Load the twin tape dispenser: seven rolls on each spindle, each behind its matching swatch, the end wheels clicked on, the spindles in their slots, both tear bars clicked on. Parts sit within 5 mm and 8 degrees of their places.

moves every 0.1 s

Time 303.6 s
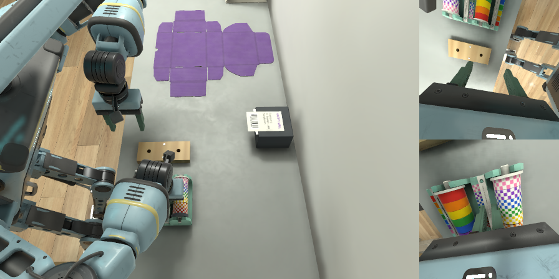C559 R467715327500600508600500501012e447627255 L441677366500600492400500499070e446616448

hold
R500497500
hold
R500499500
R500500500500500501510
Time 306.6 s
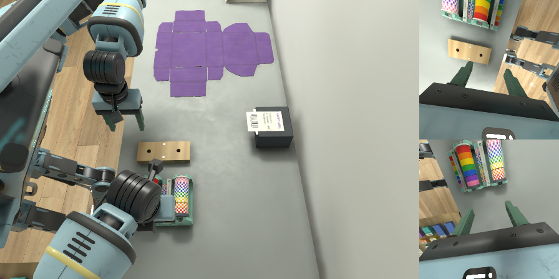C559 R467678302500600509600500501070e425618232 L441677366500600492400500499070e446616448

done
